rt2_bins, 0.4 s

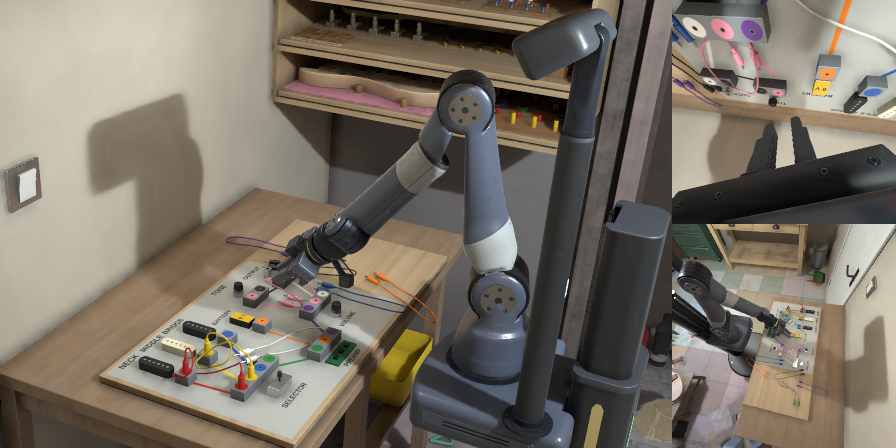R 504 45 137, 72 -15 -67, -15 92 -37, 20. Base. Camera -272 1505 1035, 37 -82 -43, -90 -43 5

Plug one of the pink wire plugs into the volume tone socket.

0 121 106 128 132 133 142 209 128 128 128
